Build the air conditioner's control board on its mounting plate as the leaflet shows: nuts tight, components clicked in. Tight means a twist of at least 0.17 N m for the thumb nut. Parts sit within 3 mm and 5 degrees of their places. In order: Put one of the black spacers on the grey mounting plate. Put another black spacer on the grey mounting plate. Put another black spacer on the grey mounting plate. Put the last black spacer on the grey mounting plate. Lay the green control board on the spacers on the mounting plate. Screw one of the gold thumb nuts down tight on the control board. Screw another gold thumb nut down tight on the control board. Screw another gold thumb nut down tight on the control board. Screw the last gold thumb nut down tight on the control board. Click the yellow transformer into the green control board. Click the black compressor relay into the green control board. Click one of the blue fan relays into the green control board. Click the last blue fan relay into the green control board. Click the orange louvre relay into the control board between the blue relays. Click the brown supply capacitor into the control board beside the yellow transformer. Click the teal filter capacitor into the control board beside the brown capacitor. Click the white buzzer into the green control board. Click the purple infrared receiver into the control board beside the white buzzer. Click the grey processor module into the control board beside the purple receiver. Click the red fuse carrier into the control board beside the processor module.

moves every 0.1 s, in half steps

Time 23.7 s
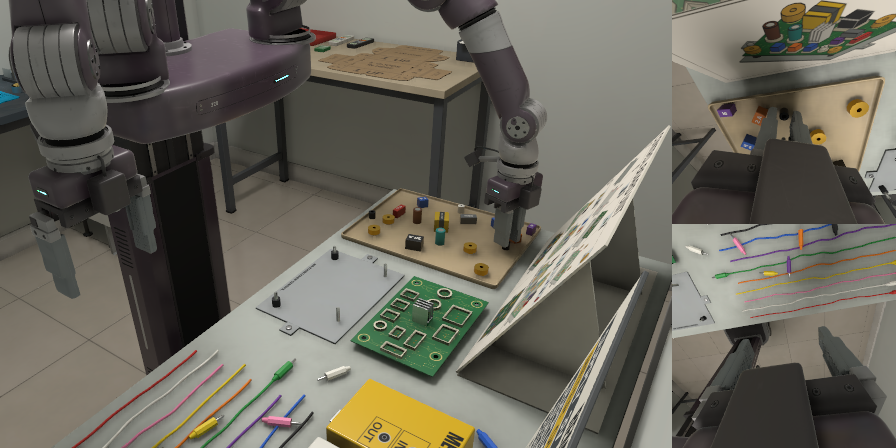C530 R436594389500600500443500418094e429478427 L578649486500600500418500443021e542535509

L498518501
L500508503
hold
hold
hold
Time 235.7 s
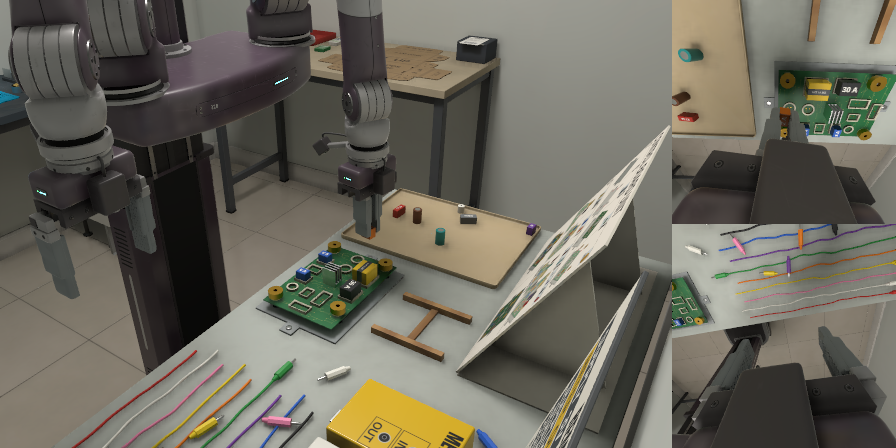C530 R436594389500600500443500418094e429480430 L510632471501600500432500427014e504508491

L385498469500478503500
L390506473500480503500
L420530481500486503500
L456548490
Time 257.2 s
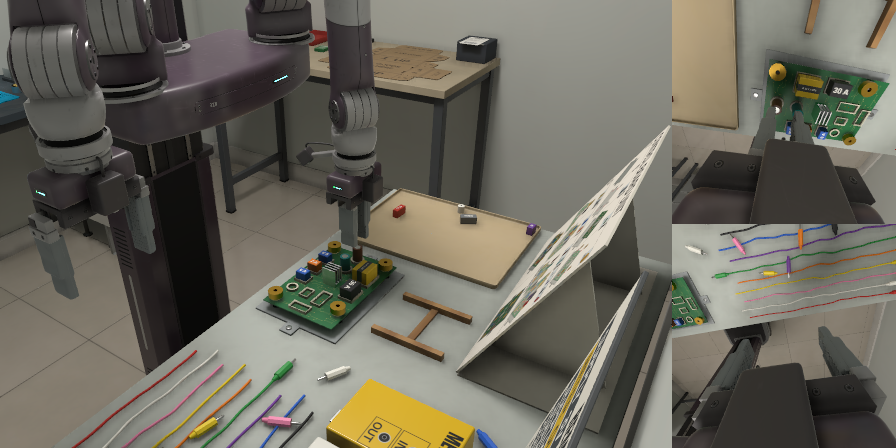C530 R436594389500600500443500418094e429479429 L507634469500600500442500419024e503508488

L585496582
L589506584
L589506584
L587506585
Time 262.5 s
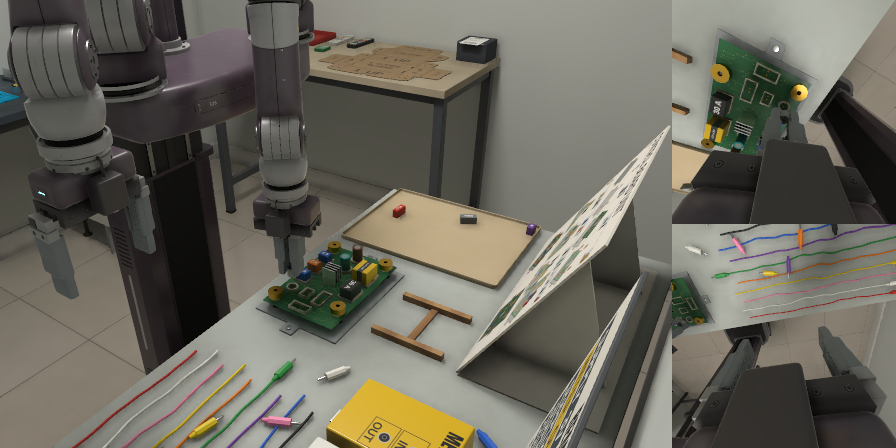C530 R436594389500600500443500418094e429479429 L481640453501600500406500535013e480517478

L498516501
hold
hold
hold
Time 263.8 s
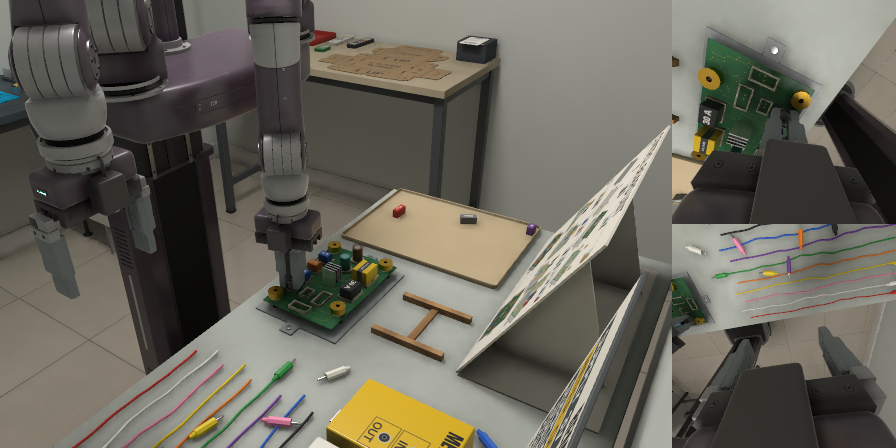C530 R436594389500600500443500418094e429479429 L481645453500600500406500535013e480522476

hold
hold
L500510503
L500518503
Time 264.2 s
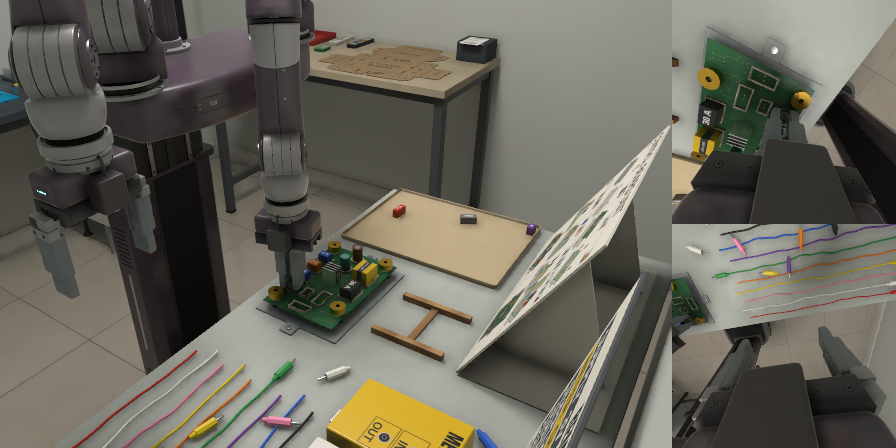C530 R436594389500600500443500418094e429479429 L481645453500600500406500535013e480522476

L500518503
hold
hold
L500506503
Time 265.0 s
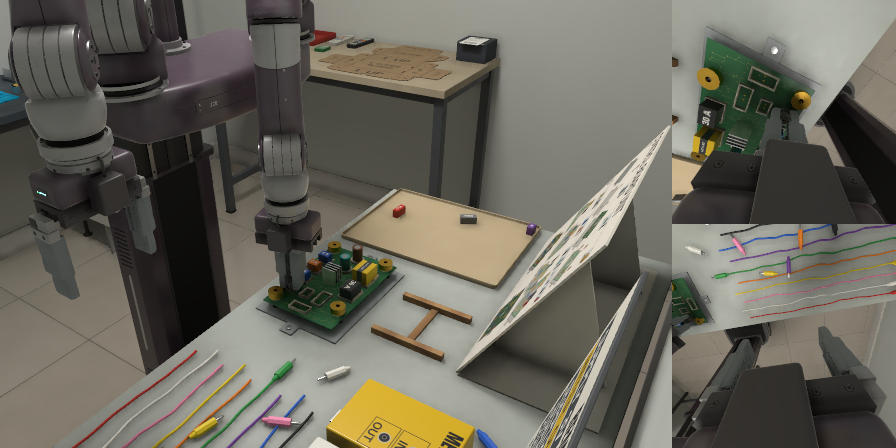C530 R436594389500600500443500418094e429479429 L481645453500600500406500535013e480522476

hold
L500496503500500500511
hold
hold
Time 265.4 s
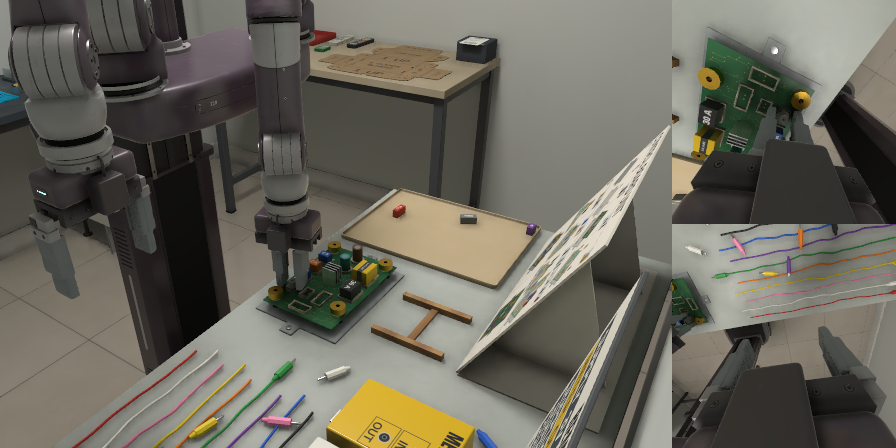C530 R436594389500600500443500418094e429479429 L481645453500600500406500535024e480522476

hold
L501494502
L501474502
L506450505500498500500
L536440519500492500500
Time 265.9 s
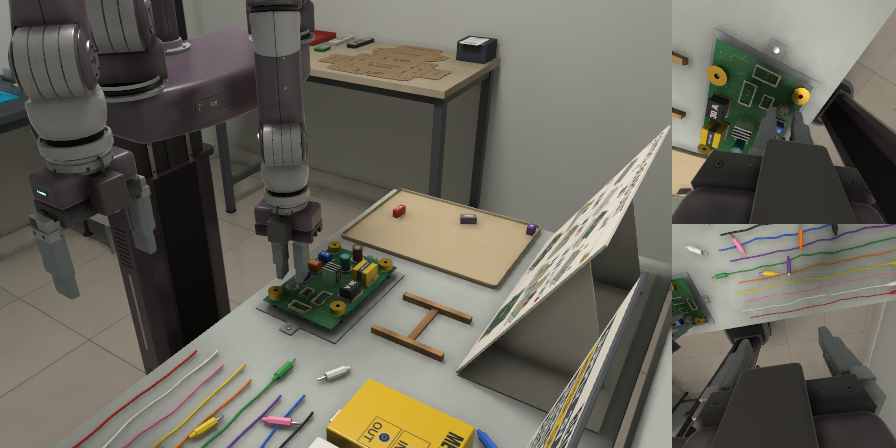C530 R436594389500600500443500418094e429479429 L481640453500600500406500534024e480517478

L569446532500484500500
L593468542501474502500
L607490547501466502500
L612502548502464499500
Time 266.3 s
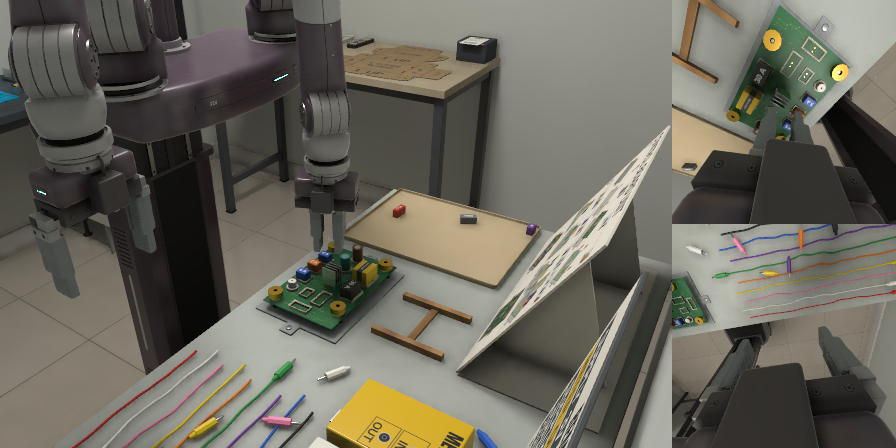C530 R436594389500600500443500418094e429479429 L499632460499600500402499518024e494509483

L612504548500462497500
L614504549502462499500
L614504549502462499500
L614504549500462497500
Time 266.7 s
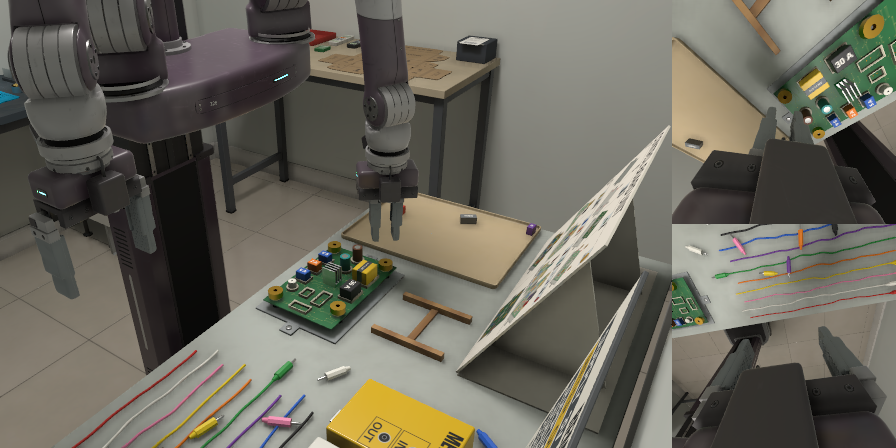C530 R436594389500600500443500418094e429479429 L523633470499600500400499490024e512510491

L614504549500462497500
L614504549499462498500
L614504549500462500500
L612504551502462499500
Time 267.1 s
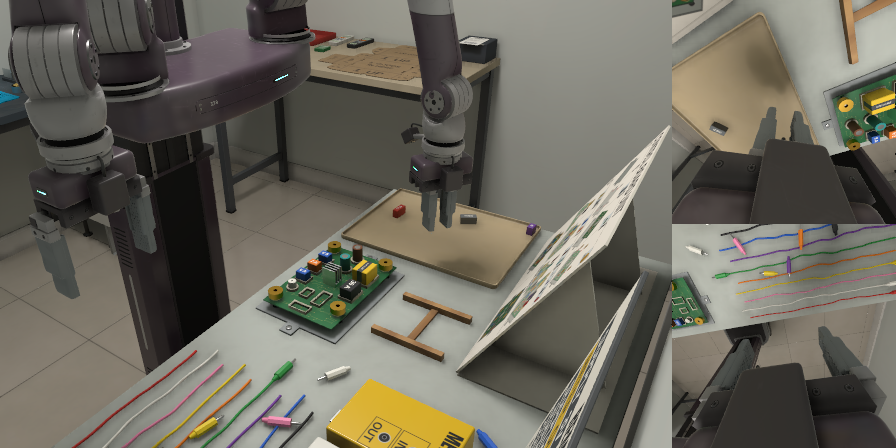C530 R436594389500600500443500418094e429479429 L544634478499600499406499467024e527513500

L614502549500462497500
L614502549500462497500
L614504549502464499500
L614508549502464499500
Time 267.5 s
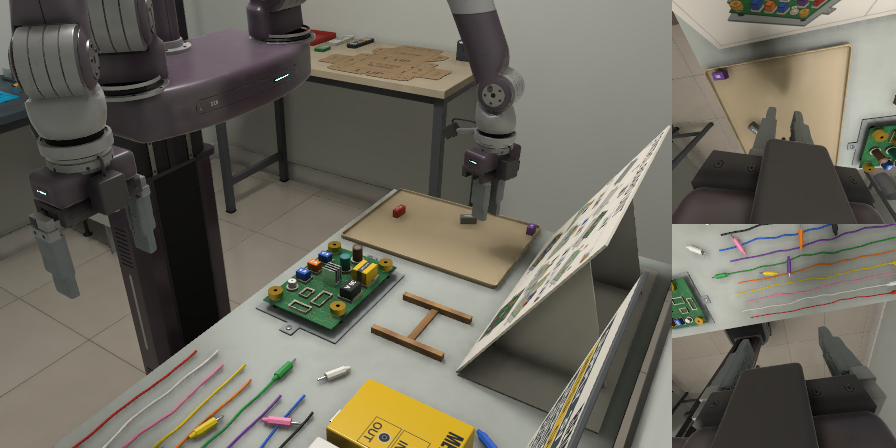C530 R436594389500600500443500418094e429479429 L571635489499600500420499440024e539519510

L610510547500464497500
L592518540500468497500
L569524532500476497500
L544524520
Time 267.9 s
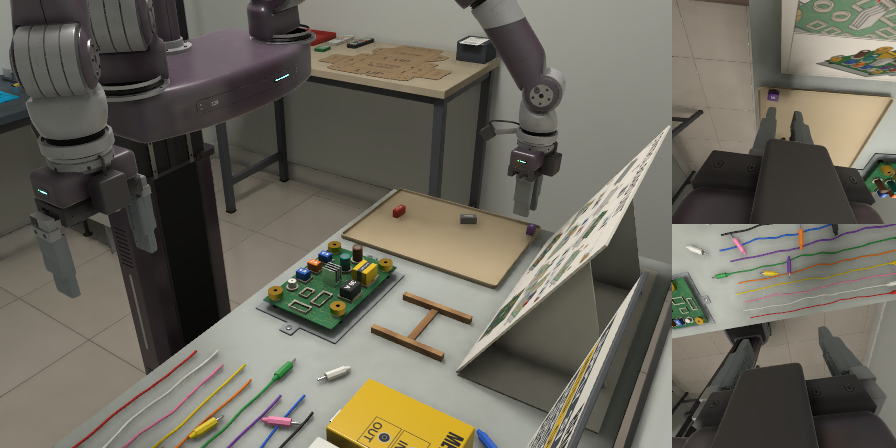C530 R436594390500600500443500418094e429479429 L590639497499600500435500424024e547531518

L526518513499496498500
L512510506
hold
hold
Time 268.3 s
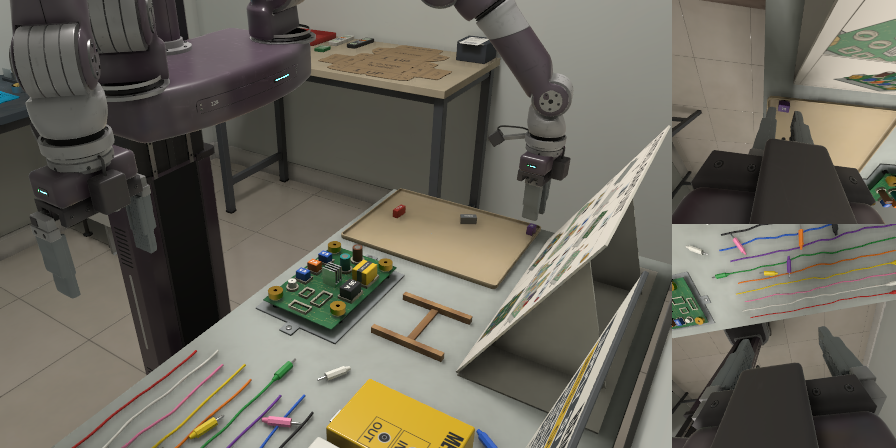C530 R436594390500600500443500418094e429479429 L594641499500600500437500423024e548536519

hold
hold
L498516501500500500505
L500534500
L500538500
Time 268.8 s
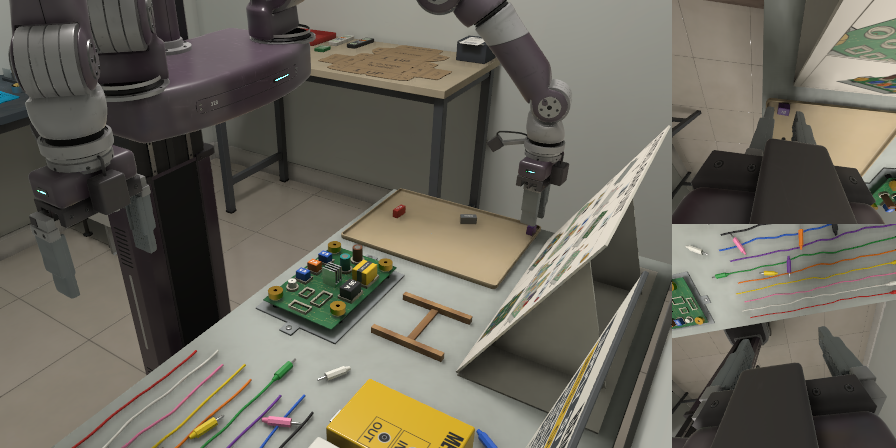C530 R436594390500600500443500418094e429479429 L594645499500600500437500423029e548540519

L501528502
L500516503
hold
hold
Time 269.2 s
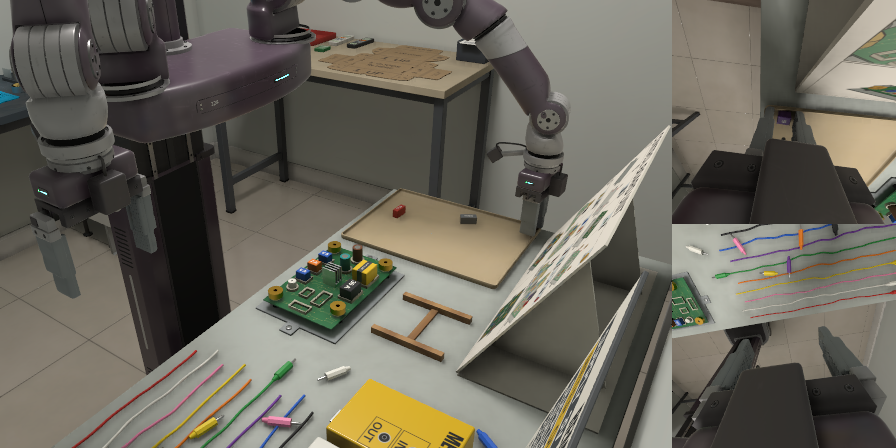C530 R436594389500600500443500418094e429479429 L594649499500600500437500423029e548544519

hold
L498498501500500500472
hold
hold
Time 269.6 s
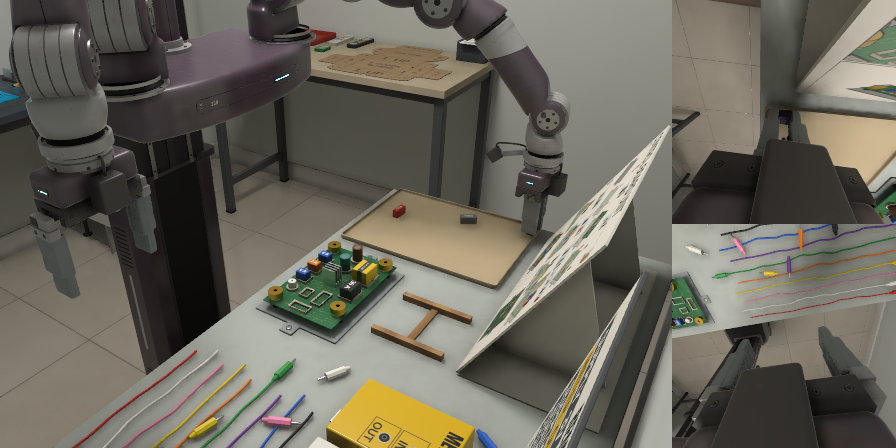C530 R436594389500600500443500418094e429479429 L594649499500600500437500423017e548544519

hold
L498484501
L498458501
L483440493
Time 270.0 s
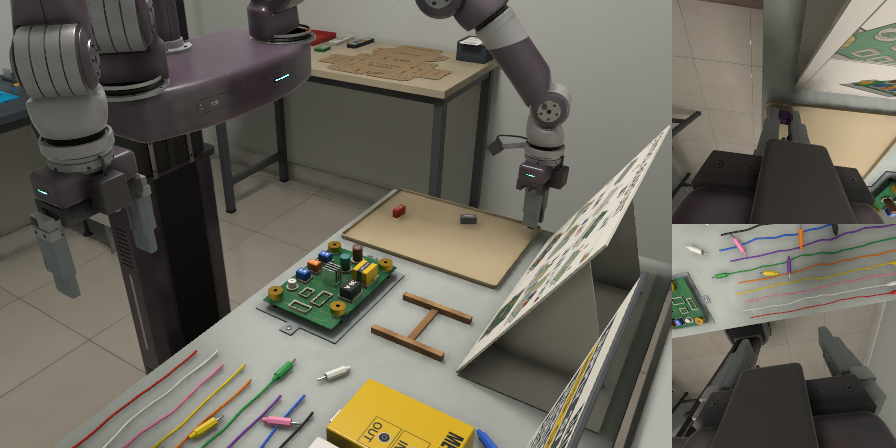C530 R436594389500600500443500418094e429479429 L594646499500600500437500423017e548540519

L451432479500500500500
L419444465
L397468455501498502500
L386488451
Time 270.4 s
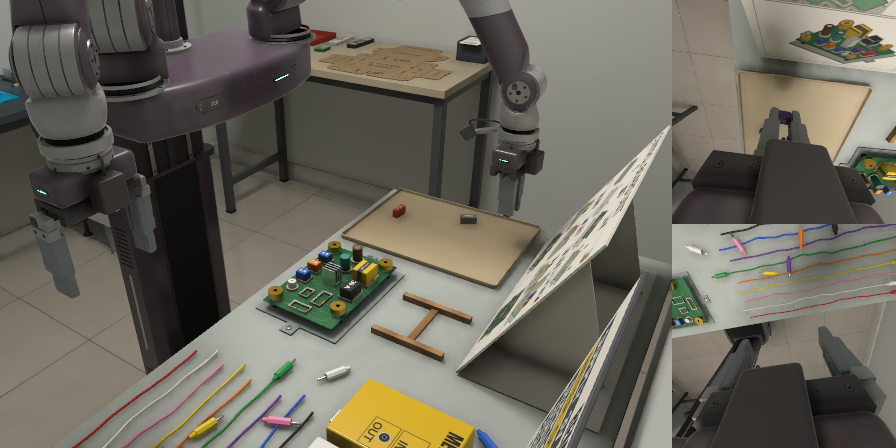C530 R436594390500600500443500418094e429479429 L579635492501600500437501422017e542522513

L385496449500498503500
L384496447500498503500
L384496447
L383496448498498501500
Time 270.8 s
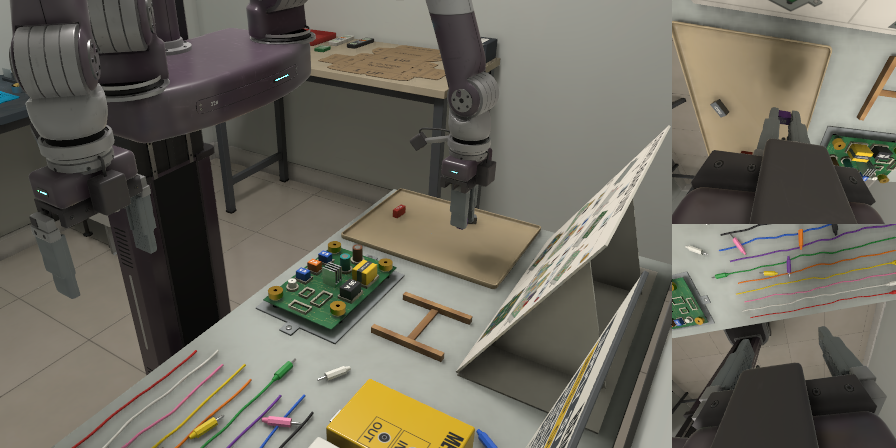C530 R436594389500600500443500418094e429479429 L552634479501600500438501421017e530515503

L383494448
L384494447500498503500
L384496447500498503500
L385496449498498501500
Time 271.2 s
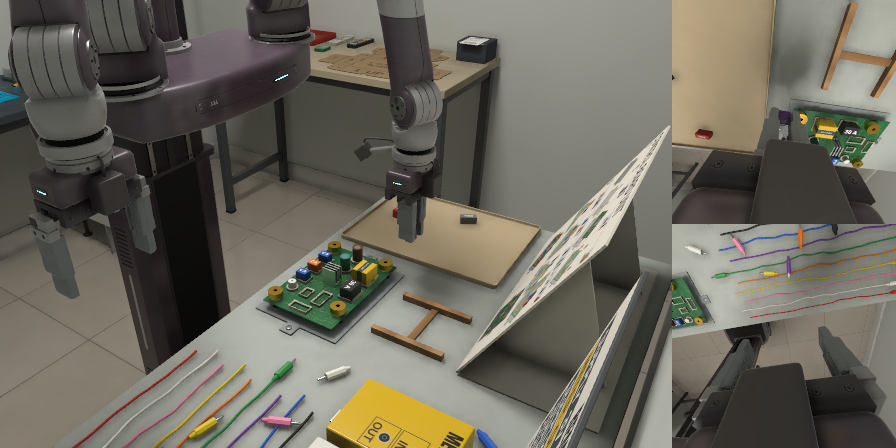C530 R436594389500600500443500418094e429479429 L528633468501600500440501420017e515512492

L384494450498498501500
L383496448500498503500
L383496448500498503500
L384496447500498503500
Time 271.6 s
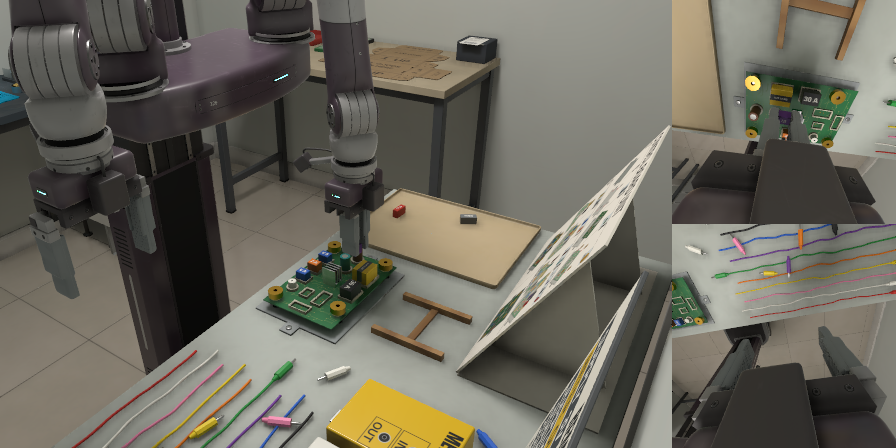C530 R436594389500600500443500418094e429479429 L507632458501600500441501419017e498511484

L385500449500498503500
L404518458
L438542475
L469550488
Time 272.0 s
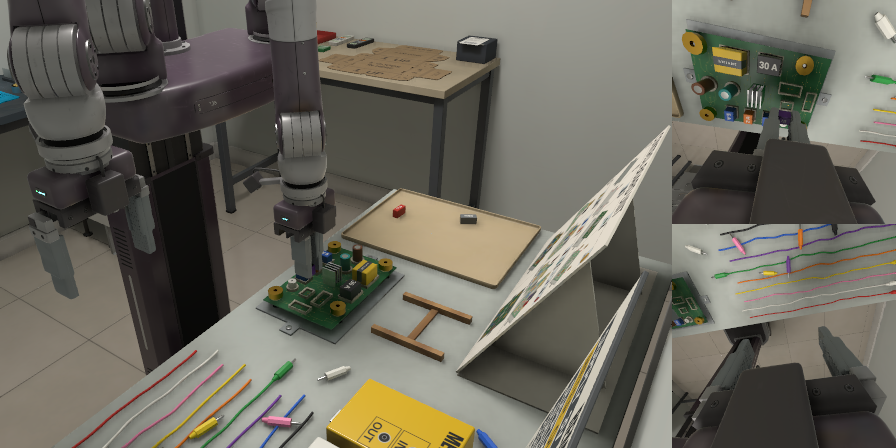C530 R436594389500600500443500418094e429479429 L487638449500600501442501419017e485516479

L489540498
L497524502
hold
hold
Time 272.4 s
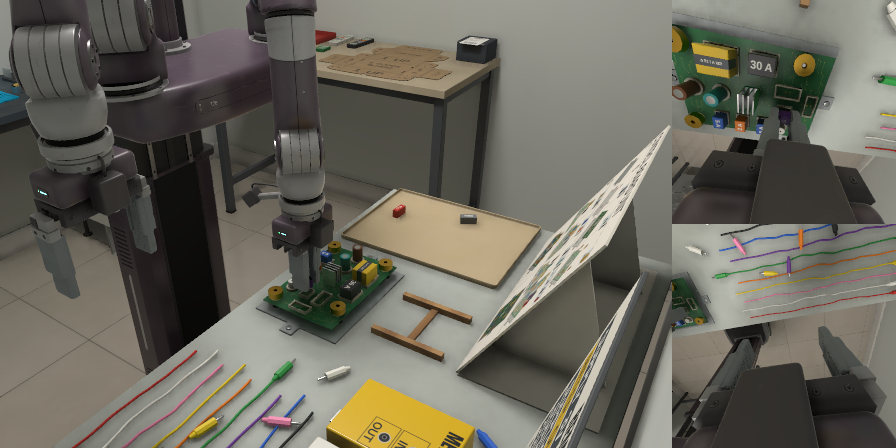C530 R436594389500600500443500418094e429479429 L487642448500600500442500419017e484521477

hold
hold
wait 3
L498502501500498500500
L498506501
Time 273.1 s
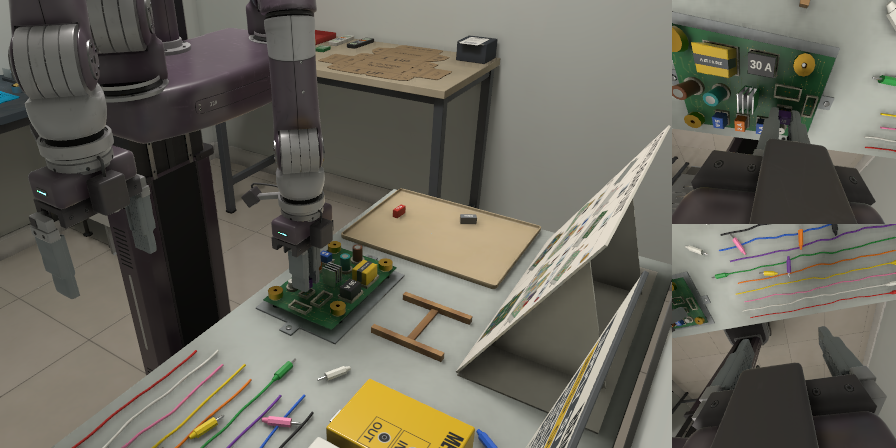C530 R436594389500600500443500418094e429479429 L487642448500600500442500419017e484521477

L500510503
L500512503
hold
hold
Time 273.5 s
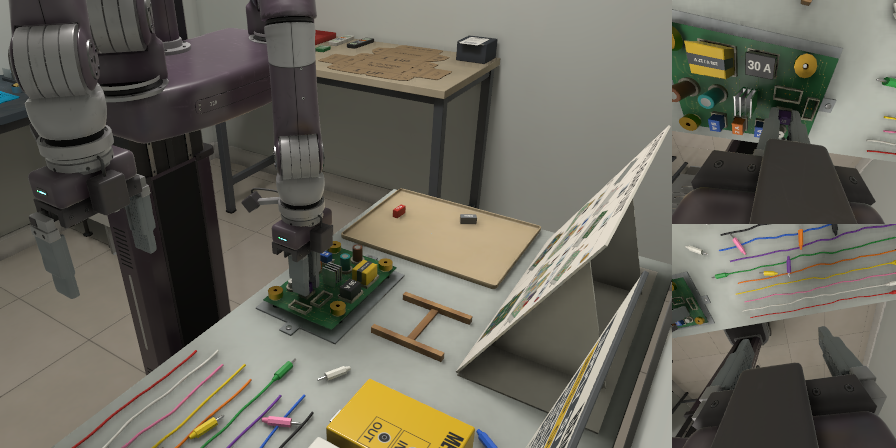C530 R436594389500600500443500418094e429479429 L487644448500600500442500418017e484523477

hold
L500502503
L501500504
hold
L502500503
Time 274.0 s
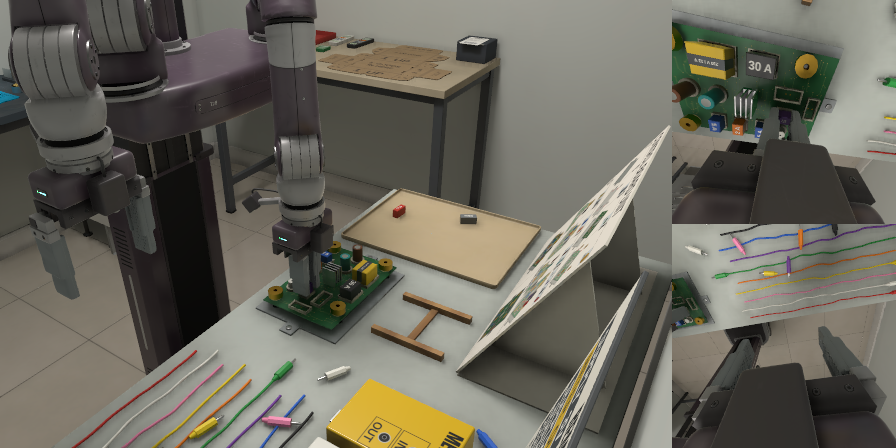C530 R436594389500600500443500418094e429479429 L487645449500600500442500418017e484523477

L501500502
L500500503
hold
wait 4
L501498504
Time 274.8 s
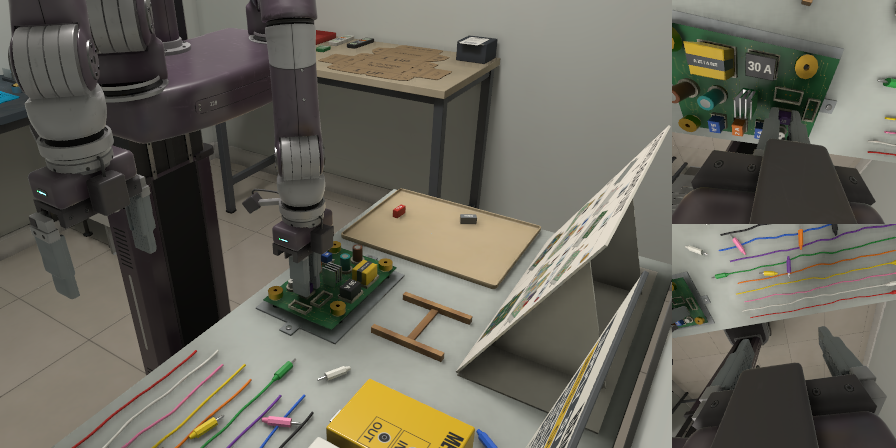C530 R436594389500600500443500418094e429479429 L487645448500600500442500418017e484524477

hold
hold
L501510504
L500518503
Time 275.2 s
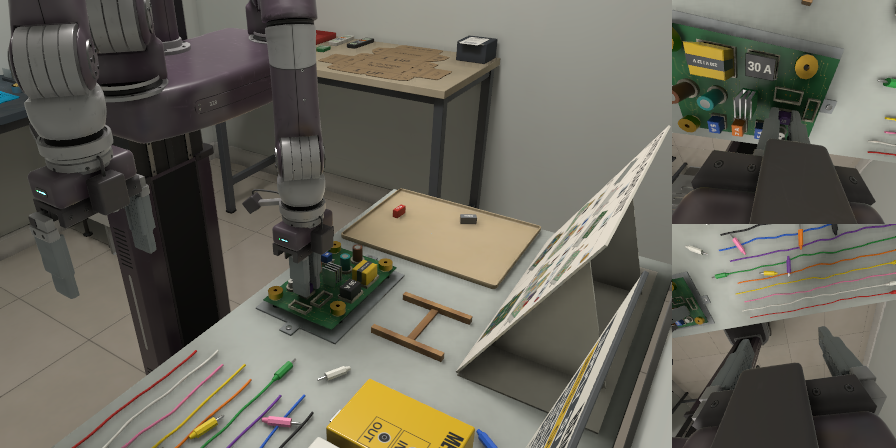C530 R436594390500600500443500418094e429479429 L487645448500600500442500418017e484524477

L500518503
hold
L501518504500500500500
hold
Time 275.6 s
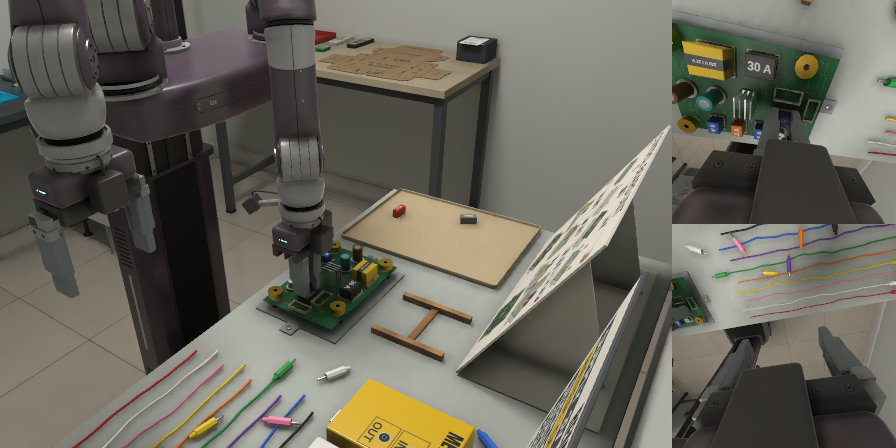C530 R435594390500600500443500418094e429479429 L487645448500600500442500418017e484524477

hold
L501506504
L501498504
L501496504
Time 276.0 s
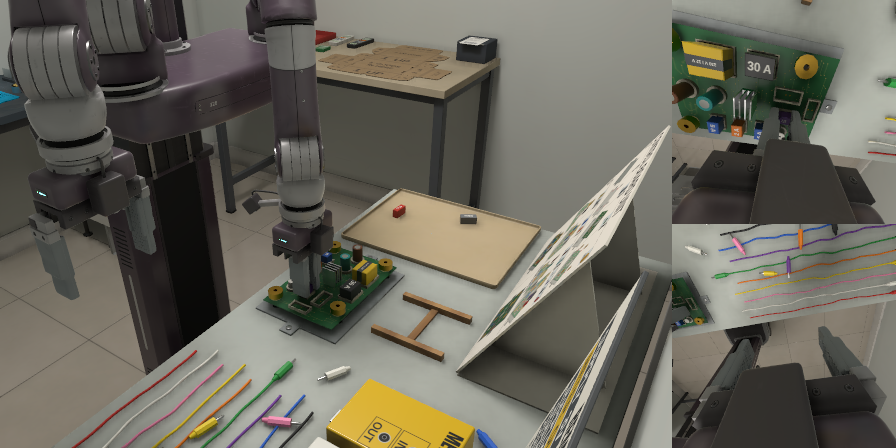C530 R436594389500600500443500418094e429480429 L487645448500600500442500418017e484524477

hold
hold
hold
L500498503
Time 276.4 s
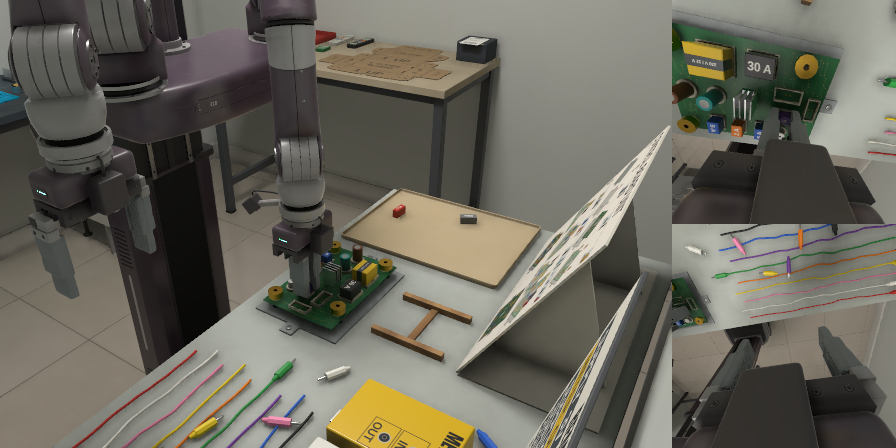C530 R436594389500600500443500418094e429479429 L487645448500600500442500418017e484524477

hold
hold
hold
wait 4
L500498503500500500510
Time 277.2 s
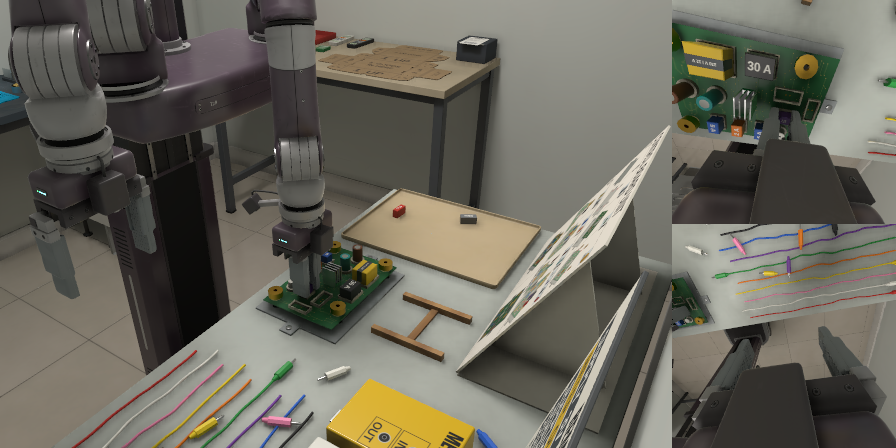C530 R436594389500600500443500418094e429479429 L487645448500600500442500418017e484524477

L500498503500500500507
hold
L500482503
L501454504
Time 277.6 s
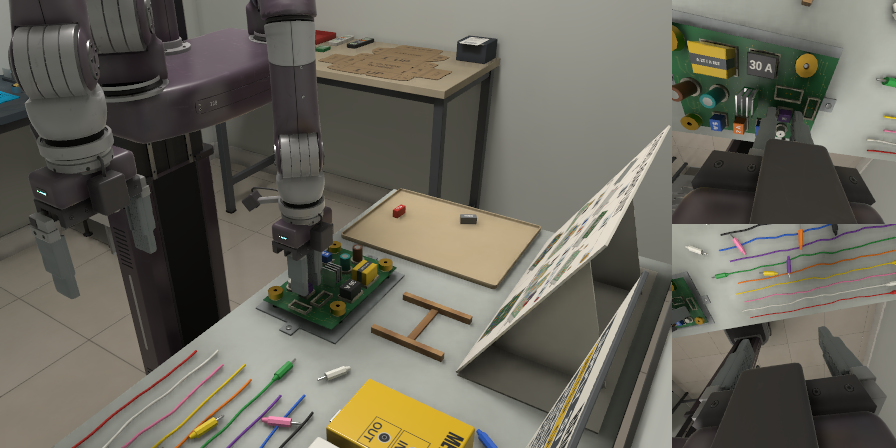C530 R436594389500600500443500418094e429479429 L487643449500600500442500418024e484523477

L521440519500498500500
L551440545500492500500
L578460565500486500500
L593484576500482500500
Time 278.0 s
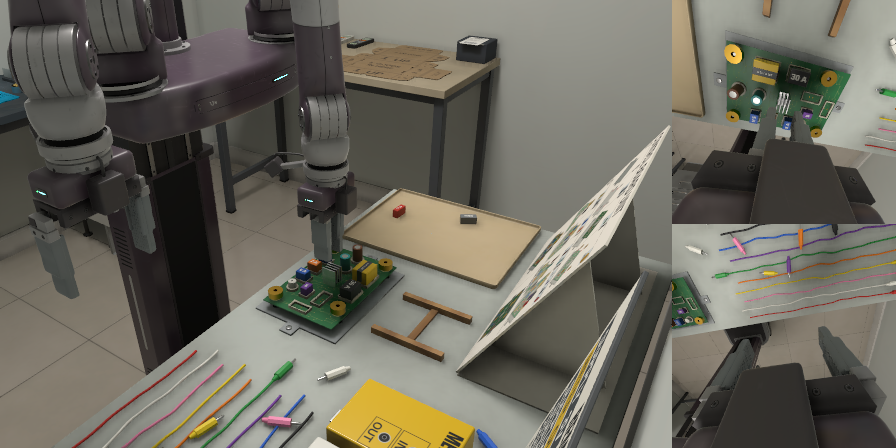C530 R436594389500600500443500418094e429479429 L499633458500600499448499414024e491511483

L600500579502482499500
L601504580502480499500
L598506583502480499500
L598504583502480499500
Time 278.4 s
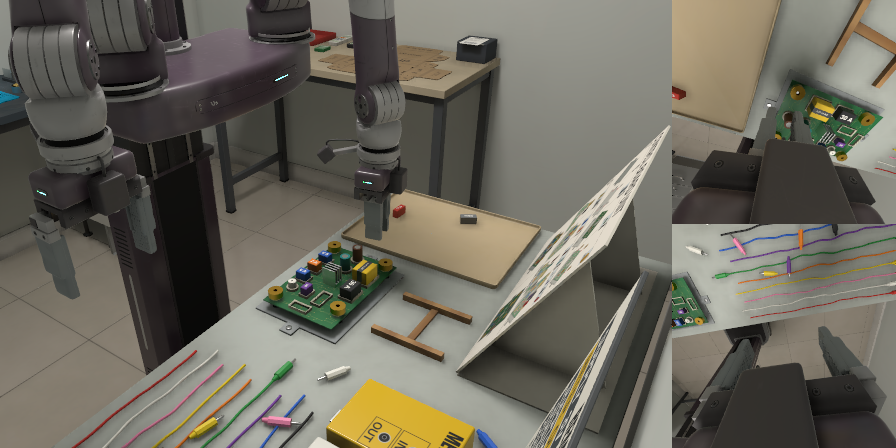C530 R436594389500600500443500418094e429479429 L520634474499600500461500408024e508509491

L601504583502480499500
L601506583500480497500
L599506582500480497500
L599504582502478499500
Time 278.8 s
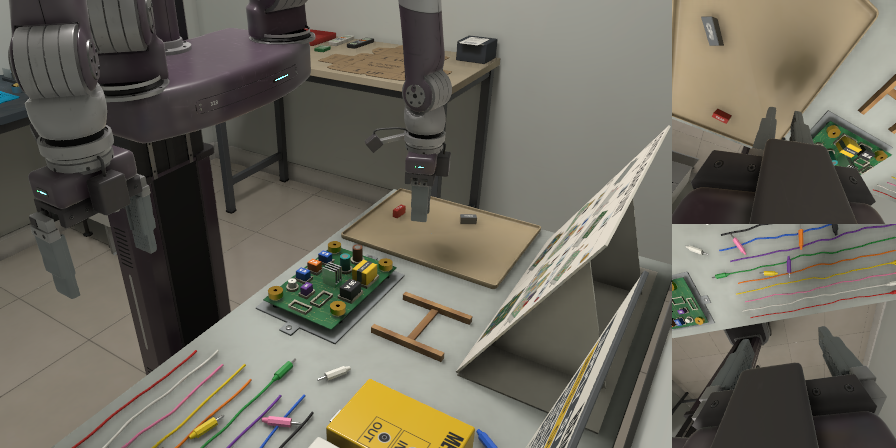C530 R436594389500600500443500418094e429479429 L538635489500600499473499404024e524510503

L601506583502478499500
L599510584502480499500
L589514574502482499500
L572522560500486497500
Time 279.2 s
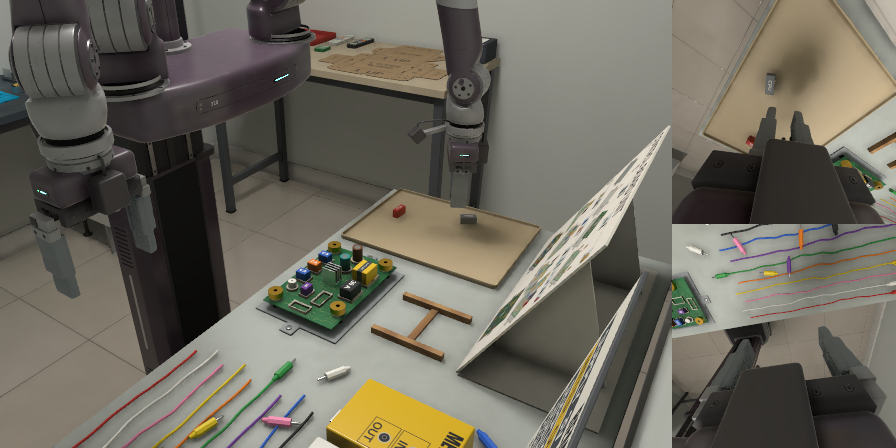C530 R436594390500600500443500418094e429479429 L560637506499600500489500401024e537514517

L549526541500490497500
L528522526
L515512514
L506504508
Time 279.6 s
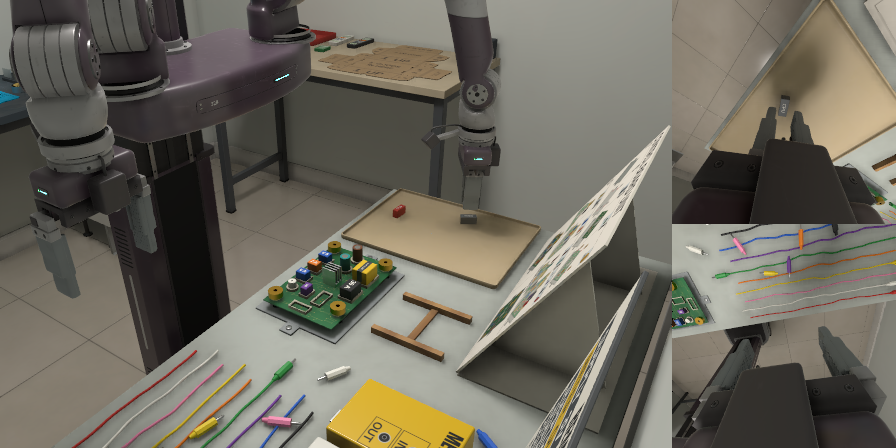C530 R436594389500600500443500418094e429479429 L566641511500600500492500400024e542519522

L501500504
hold
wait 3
L500500500
L499500498
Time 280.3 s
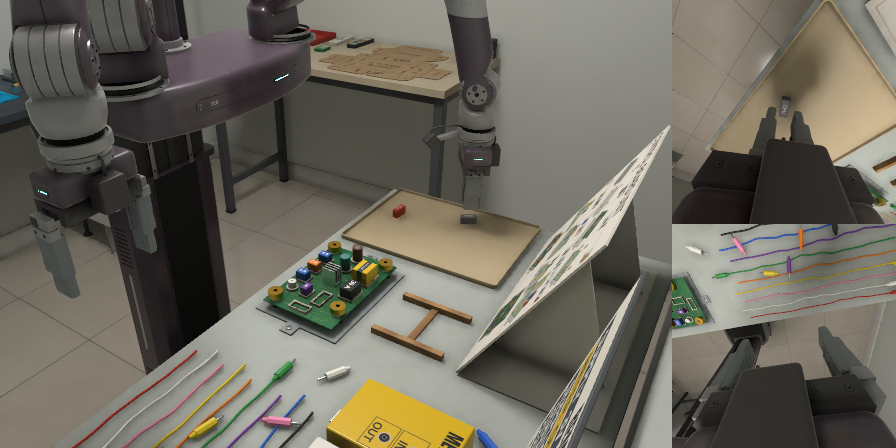C530 R436594389500600500443500418094e429479429 L566641511500600500492500400024e542519522

hold
L498498501
hold
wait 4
L500518503
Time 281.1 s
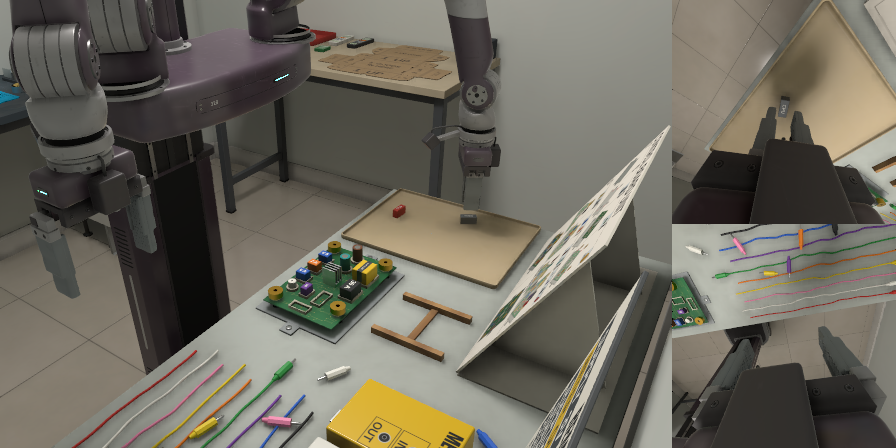C530 R436594389500600500443500418094e429479429 L566641511500600500492500400024e542519522

L500536503
L500538503
L498528501
L498514501
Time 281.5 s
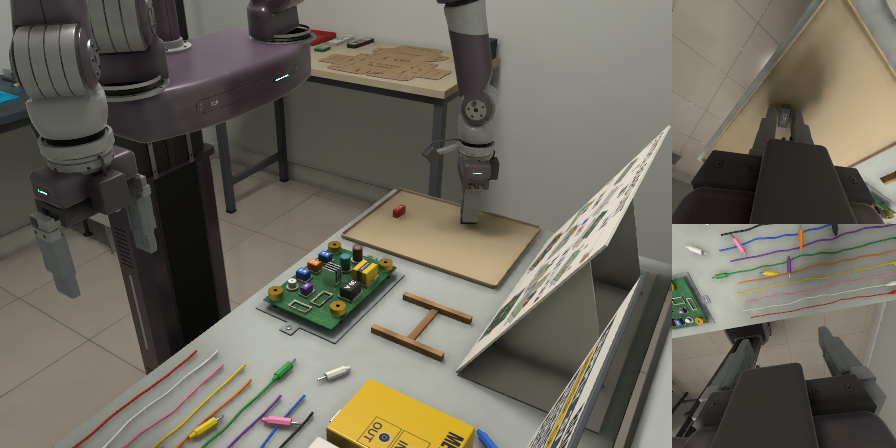C530 R436594389500600500443500418094e429479429 L566649511500600500492500400024e543526521

hold
hold
L498498501500500500476
hold
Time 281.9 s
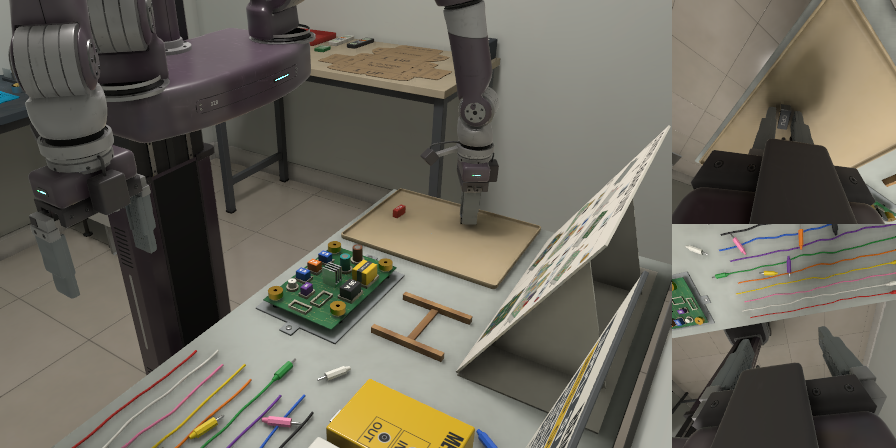C530 R436594390500600500443500418094e429479429 L566649511500600500492500400024e543526521

hold
hold
L500494503
L500474503
L496452498500498500500
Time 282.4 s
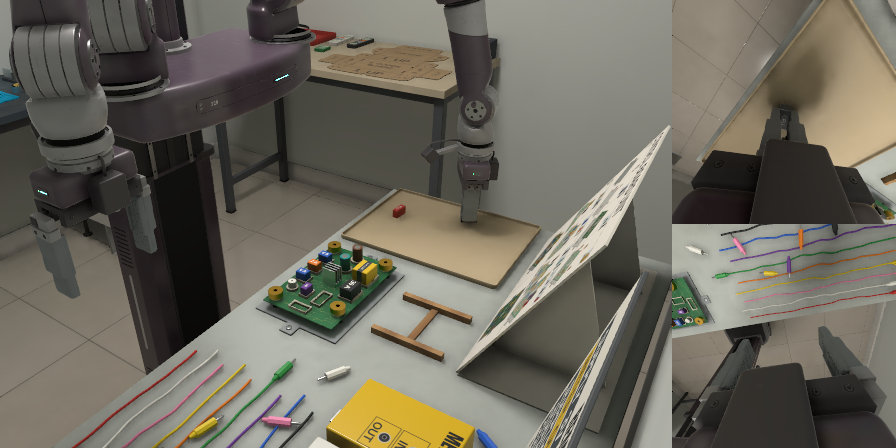C530 R436594389500600500443500418094e429479429 L566647511500600500492500400013e543524521

L476436480500492500500
L452434460500484500500
L433454440500476500500
L418478426500468503500
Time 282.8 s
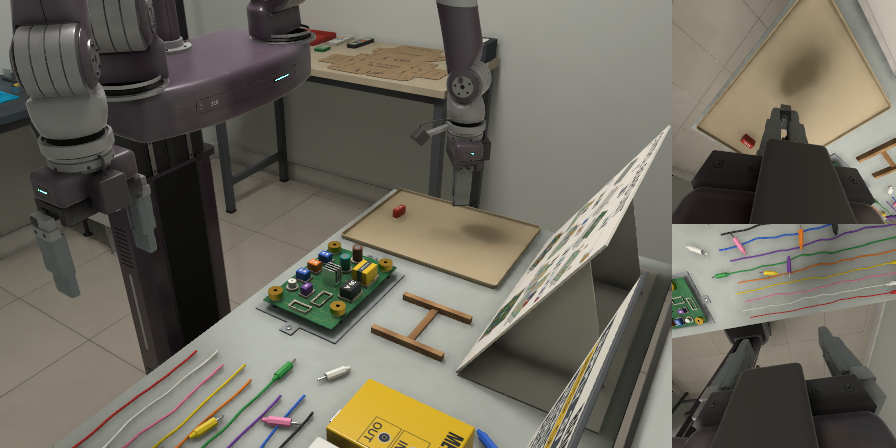C530 R436594390500600500443500418094e429479429 L557635503501600500503500400013e536512515

L412494420500462503500
L409496420498462501500
L410494422498464501500
L410494422498462501500
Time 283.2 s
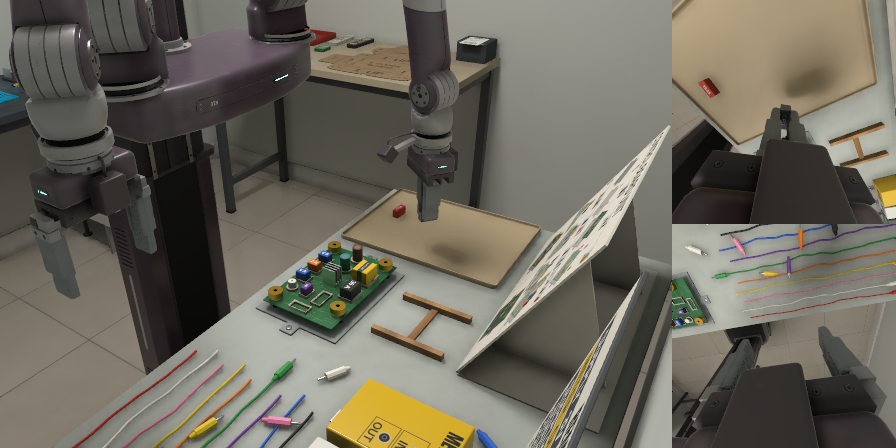C530 R436594389500600500443500418094e429479429 L539634486501600501529501404013e523510502

L410496422498462501500
L411496419497462502500
L411494419497462502500
L410494422498462501500
